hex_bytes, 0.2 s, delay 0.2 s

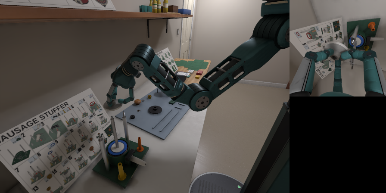R -139 292 514, -44 90 4, 37 22 -90, 25, tips 0 -21 153, 16 9 136, -20 11 159. Base. Camera 1414, -2 47 88, 100 5 0

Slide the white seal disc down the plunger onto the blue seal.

7B49048177C57D2746EE6800800800800800800800800800800800800
